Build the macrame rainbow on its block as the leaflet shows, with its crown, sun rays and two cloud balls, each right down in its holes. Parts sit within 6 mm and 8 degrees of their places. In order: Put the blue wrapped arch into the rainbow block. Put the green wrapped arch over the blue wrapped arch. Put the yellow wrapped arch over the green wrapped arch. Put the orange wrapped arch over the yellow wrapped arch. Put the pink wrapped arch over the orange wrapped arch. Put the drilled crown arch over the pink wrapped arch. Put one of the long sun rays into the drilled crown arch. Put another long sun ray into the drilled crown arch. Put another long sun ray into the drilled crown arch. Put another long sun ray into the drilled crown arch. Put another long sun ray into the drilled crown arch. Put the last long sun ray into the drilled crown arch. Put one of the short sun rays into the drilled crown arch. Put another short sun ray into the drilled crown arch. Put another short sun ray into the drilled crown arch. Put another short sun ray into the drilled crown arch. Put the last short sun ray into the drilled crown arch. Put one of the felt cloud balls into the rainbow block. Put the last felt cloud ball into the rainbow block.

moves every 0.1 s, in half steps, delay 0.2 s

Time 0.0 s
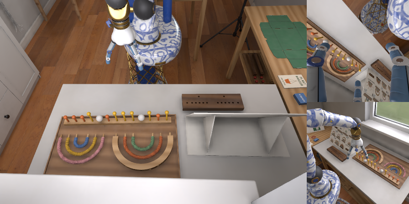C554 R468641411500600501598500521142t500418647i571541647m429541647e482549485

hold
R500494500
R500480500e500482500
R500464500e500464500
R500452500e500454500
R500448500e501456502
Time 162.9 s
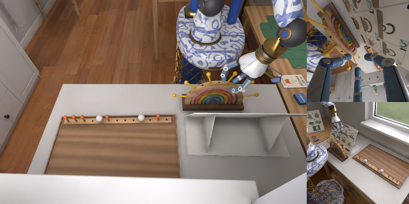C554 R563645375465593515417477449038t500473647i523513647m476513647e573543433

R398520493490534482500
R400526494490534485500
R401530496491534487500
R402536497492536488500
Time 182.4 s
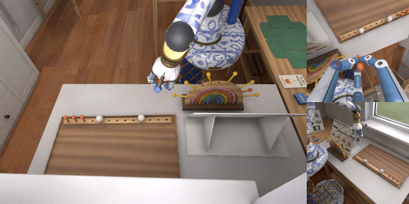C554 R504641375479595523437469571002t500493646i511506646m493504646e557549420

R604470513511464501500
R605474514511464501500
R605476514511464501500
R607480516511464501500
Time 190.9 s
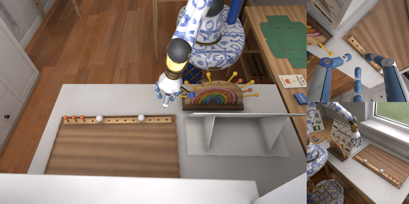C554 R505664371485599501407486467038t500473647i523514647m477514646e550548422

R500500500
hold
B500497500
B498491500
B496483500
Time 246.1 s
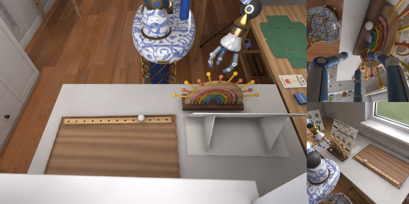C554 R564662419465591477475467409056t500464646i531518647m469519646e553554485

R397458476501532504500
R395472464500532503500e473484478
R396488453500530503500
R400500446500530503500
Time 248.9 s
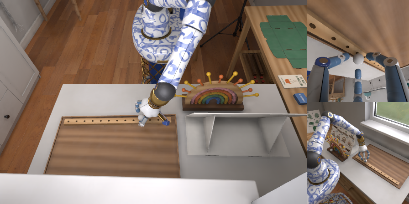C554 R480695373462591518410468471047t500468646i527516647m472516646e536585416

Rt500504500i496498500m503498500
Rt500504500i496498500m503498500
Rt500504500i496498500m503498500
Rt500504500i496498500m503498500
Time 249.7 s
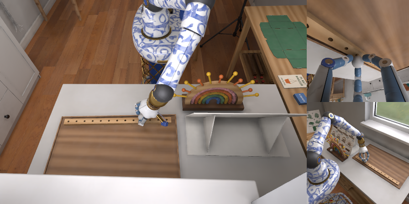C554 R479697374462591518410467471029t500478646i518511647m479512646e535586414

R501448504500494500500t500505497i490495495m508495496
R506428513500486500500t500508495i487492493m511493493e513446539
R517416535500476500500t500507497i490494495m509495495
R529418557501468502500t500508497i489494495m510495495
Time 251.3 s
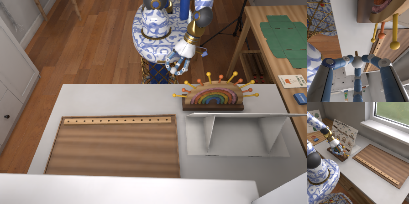C554 R520665416461590483461467414025t500480646i517510646m480511646e540545477

R591560474502462499500
R579566460502462499500
R564566455500464497500
R550562457500470497500
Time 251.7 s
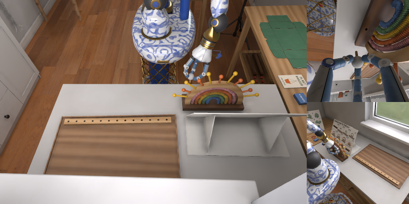C554 R541678412467590472490467406025t500480646i517510646m480511646e554556477

R528550471500480497500
R512536487500490497500
R502518496
hold
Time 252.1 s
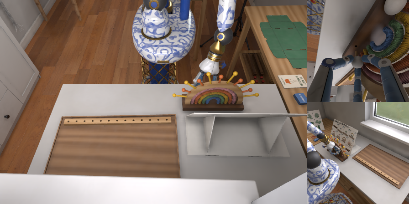C554 R548688406471590468504468405025t500480646i517510646m480511646e560563471

hold
R500500500
hold
R503502500504500499500
R503506500507500499500
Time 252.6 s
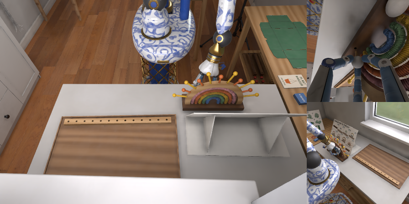C554 R548690406472591468504467406025t500480646i517510646m480511646e561564469

R503510500
R500510500
R501510502
R500512500
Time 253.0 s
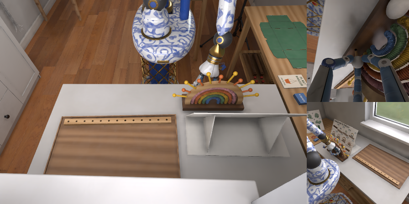C554 R549691406473592470504470405025t500480646i517510646m480511646e561564467

R500512500
R500512500
R500510500
R500510500
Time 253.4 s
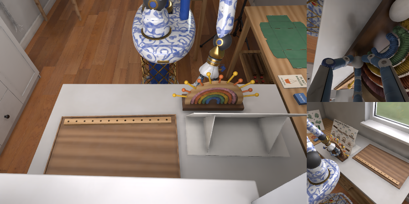C554 R549693406473592470504470405025t500480646i517510646m480511646e562566466

R500512500
R500512500
R500512500
R500510500
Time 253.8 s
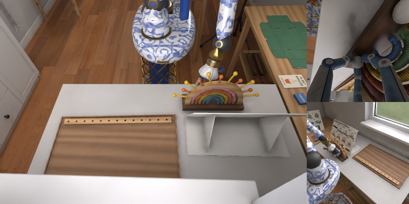C554 R549696406473592470504470405025t500480646i517510646m480511646e563568465

R500506500
R500500500
hold
hold
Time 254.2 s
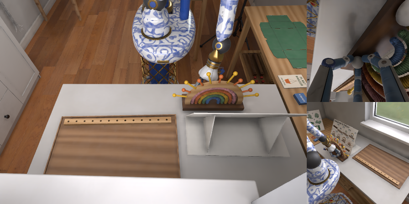C554 R549698406473592470504470405025t500480645i517510646m480511646e564569464

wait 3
R500500500500498500500t500507497i490494495m510494495
Rt500503499i496498498m504498498
R500500500500498500500t500499500i501500500m499500500
Rt500499500i501501500m499501500
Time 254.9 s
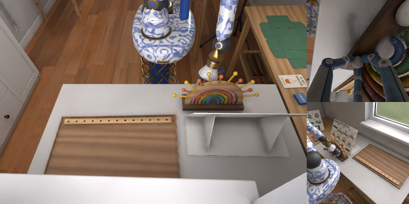C554 R549697406473592470505470405026t500480645i517510646m480511646e564569465

Rt500498500i501501500m499501500
Rt500498500i502501500m498501500
R500496500t500495500i505503500m496502500
R501492502t500489500i511506500m491505500
R504482507t500487501i513507500m490506501
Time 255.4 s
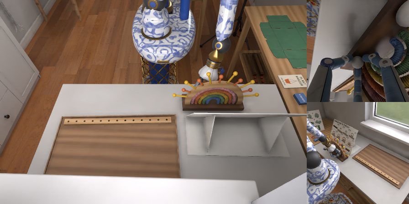C554 R549697406473592470505470405031t500477646i519511646m478513646e564569465

R508472512
R516452521
R526436533t500498500
R536432556
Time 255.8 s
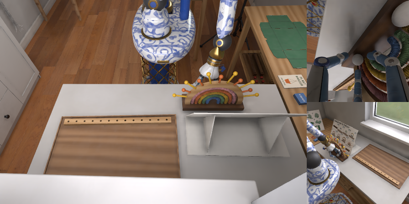C554 R550693408473592470505470405057t500464647i532518647m468518647e561564469

R543438574
R544450578
R539460572
R530472553
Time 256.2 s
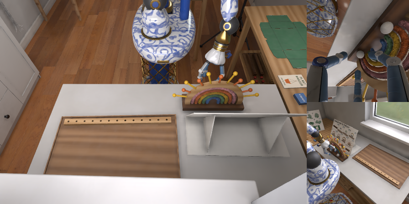C554 R557680418474592470506470405060t500462647i533519646m467519647e556557481

R519482534
R509492513
hold
R500500500
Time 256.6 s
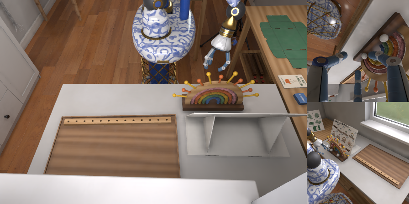C554 R563674430473591470505470405060t500462647i533519646m467519647e551553491

hold
hold
hold
hold
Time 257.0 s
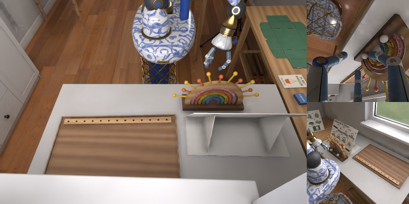C554 R564674430473591470505470405060t500462647i533519646m467519647e551553491

hold
hold
hold
hold
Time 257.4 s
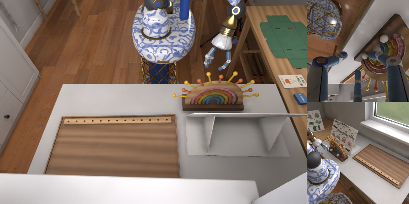C554 R564674430473591470505470405060t500462647i533519646m467519647e551553491

done
